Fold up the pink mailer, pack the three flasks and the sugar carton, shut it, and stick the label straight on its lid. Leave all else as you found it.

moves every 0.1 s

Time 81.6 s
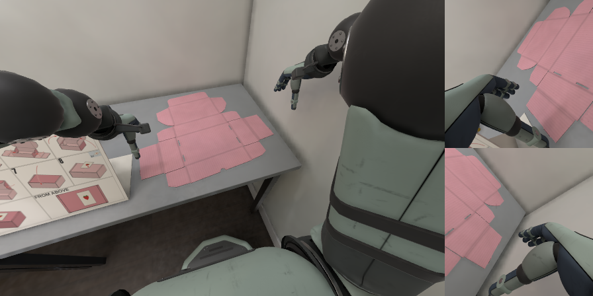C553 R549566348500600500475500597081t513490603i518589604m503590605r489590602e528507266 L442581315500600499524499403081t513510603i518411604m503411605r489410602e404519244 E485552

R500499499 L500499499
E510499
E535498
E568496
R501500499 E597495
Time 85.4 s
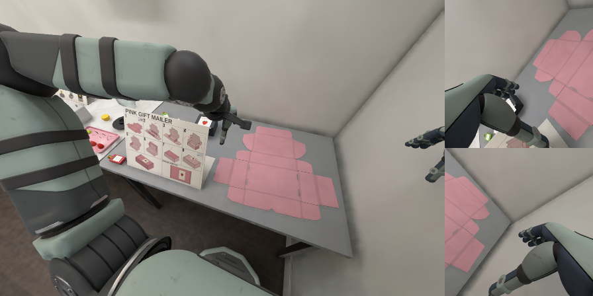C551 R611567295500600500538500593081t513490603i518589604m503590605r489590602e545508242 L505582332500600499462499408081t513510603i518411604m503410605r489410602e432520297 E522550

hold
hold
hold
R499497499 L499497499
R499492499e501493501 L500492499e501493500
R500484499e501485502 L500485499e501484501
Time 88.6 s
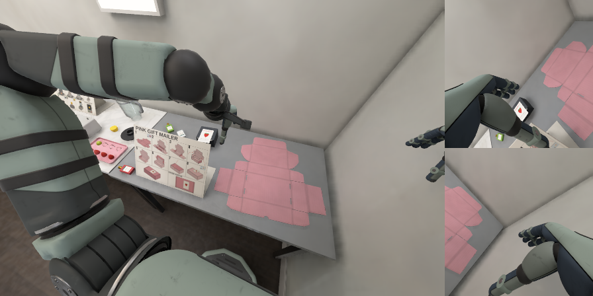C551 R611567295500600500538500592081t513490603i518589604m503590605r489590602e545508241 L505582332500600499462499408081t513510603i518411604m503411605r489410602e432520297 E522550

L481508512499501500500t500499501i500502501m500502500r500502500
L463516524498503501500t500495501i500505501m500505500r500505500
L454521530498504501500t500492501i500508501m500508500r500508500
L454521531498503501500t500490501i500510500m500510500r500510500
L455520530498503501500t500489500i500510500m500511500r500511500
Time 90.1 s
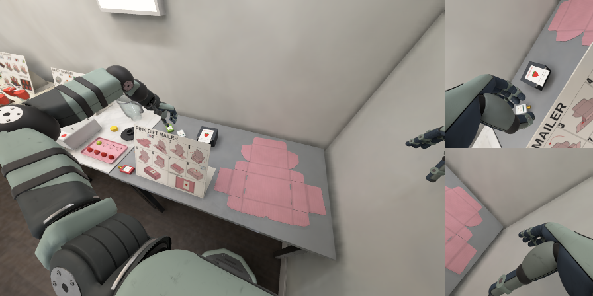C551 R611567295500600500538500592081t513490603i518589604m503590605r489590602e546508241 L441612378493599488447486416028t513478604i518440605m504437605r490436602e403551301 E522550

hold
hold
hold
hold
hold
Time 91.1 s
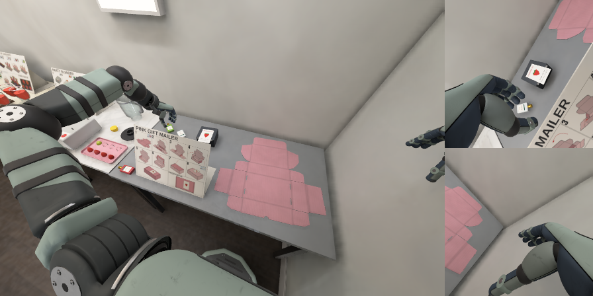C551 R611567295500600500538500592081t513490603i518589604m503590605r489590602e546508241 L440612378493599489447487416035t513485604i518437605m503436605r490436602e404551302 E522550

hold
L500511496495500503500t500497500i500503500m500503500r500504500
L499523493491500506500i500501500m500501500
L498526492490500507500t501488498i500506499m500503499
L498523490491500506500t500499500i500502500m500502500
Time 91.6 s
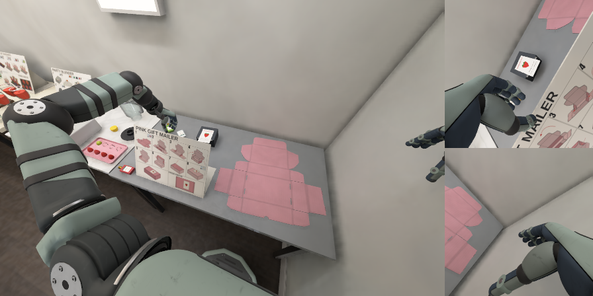C551 R611567295500600500538500592081t513490603i518589604m503590605r489590602e545508241 L439621375485596477449473419026t513478604i518441605m504439605r490440602e408550306 E522550

L498521489492500505500t500496500i500503500e511506511
L498520488492500505500t501488497i500507499m500505499
L498512492495500503500t499502500i500500501m500501500
Lt499504501
Li500496501m500499501
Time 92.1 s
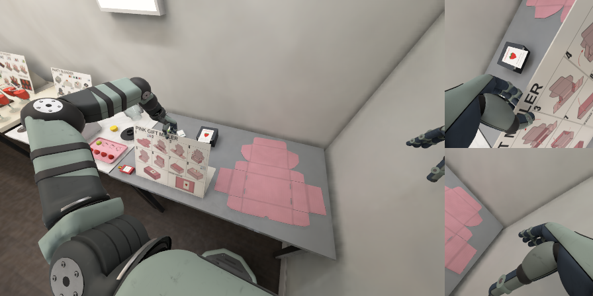C551 R611567295500600500538500592081t513490603i518589604m503590605r489590602e545507241 L438628372480593468450463422024t513478604i518442606m504441605r490440602e412552309 E522550

Lt500501501i500502500m500501501r500502500
L501499498t500495500i500507499m500504500r500505500
Lm500505500r500505500
Lt500495500i500506500m500505500r500505500
Lt500496500i500504500m500505500r500505500
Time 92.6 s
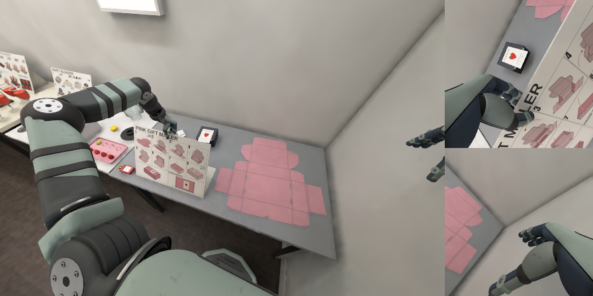C551 R611567295500600500538500592081t513490603i518589604m503590605r489590602e545508241 L438628372480593469450463422014t513474604i518449605m504446605r490446602e412552309 E522550

Lt500496500i500504500m500505500r500505500
Lt500496500i500505500m500505500r500505500
Lt500496500i500505500m500505500r500505500
Lt500496500i500505500m500505500r500505500
Lt500496500i500500499m500505500r500505500
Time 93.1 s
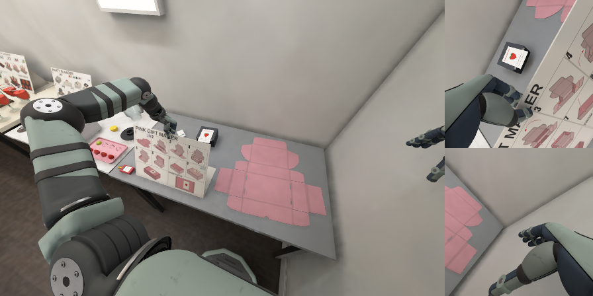C551 R611567295500600500538500592081t513490603i518589604m503590605r489590602e545508241 L438628372480593469450463422002t513469605i518454606m504454606r490454602e412552309 E522550

Lt500495500m500505500r500505500
Lt501491496i499507497m500502498r500506500
Lt502482492i499515495m500504497
Lt503475486i499519492m500507495
Lr501505497
Li498518491r501506497
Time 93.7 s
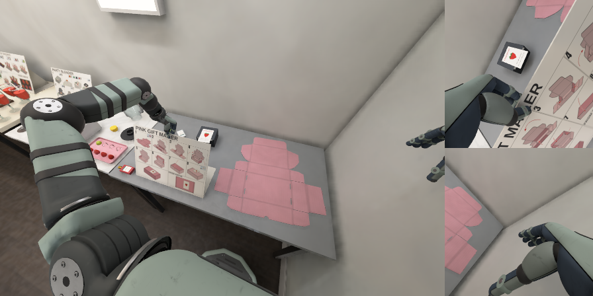C551 R611567295500600500538500592081t513490603i518589604m503590605r489590602e545507241 L438628372480593468450463422000t513465604i517455605m503456604r489459603e412552309 E522550

Lt502476488
Li499518492r501505498
hold
hold
L501485498
L500471498
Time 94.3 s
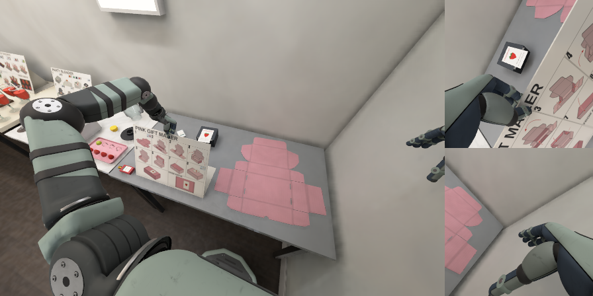C551 R611567295500600500538500592081t513490603i518589604m503590605r489590602e546507241 L438626372480593468450463422000t514466604i519455606m503457604r489460603e412551308 E522550

L500464499501503500500
L498465497500505500500t502474487m501504498
L495472497500509500500
L491482497500513501500
L490489497500515501500
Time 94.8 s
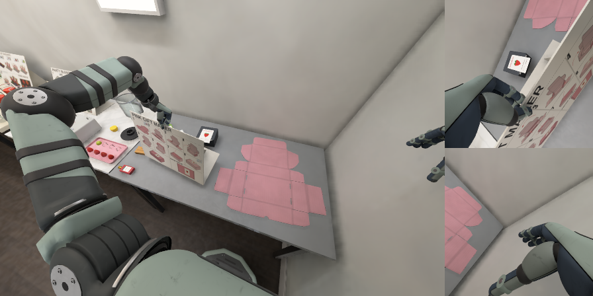C551 R611567295500600500538500592081t513490603i518589604m503590605r489590602e545507241 L435611372476593472441463428000t514467604i518456605m503458604r490461602e413544306 E522550

L490493497499515500500
L490495497499514500500
L490496497500515500500
L491497497501515501500
L490497496501515501500
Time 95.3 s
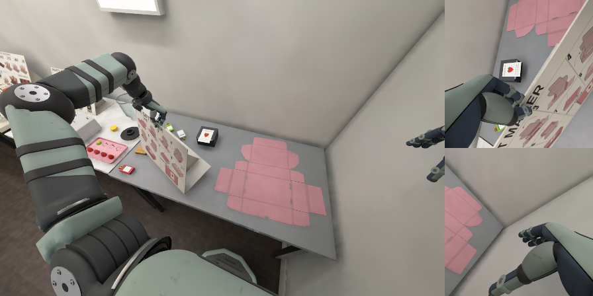C551 R611567295500600500538500592081t513490603i518589604m503590605r489590602e546507241 L429610371469593479424463447000t514467604i519456606m503458604r489460602e415543306 E522550

L490497496500514500500
L490498496500514500500
L490498496500515500500
L490497497500515500500t501474486m501503499r501504498
L490497497500515501500
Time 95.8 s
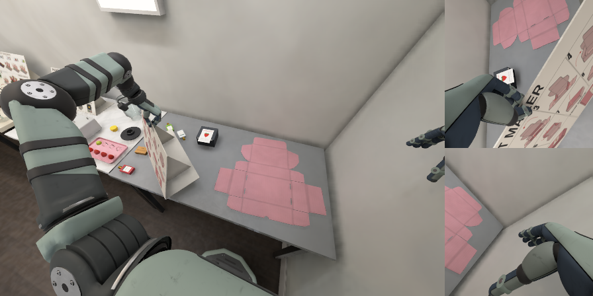C551 R611567295500600500538500592081t513490603i518589604m503590605r489590602e546507241 L423609371465593488412463470000t514467604i519456606m503457604r490460602e417541307 E522550

L490498496500514501500
L490498496500514500500
L489498496500514500500
L489498496500515501500e509502507
L490497496500515501500
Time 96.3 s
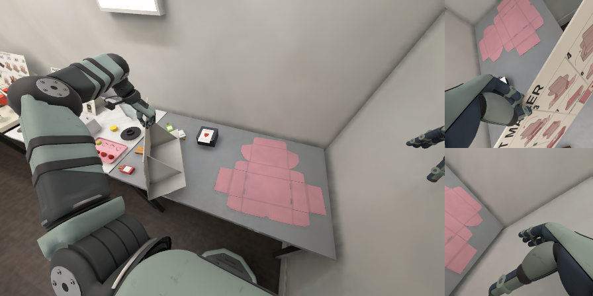C551 R611567295500600500538500592081t513490603i518589604m503590605r489590602e546507241 L418609370463593497408463492000t514466604i519456606m504457604r490460602e420541308 E522550

L490498497500515500500
L490498497500515500500
L490498496501514500500e505496500
L490498496501514501500e503494498
L489497495500515501500e504495499
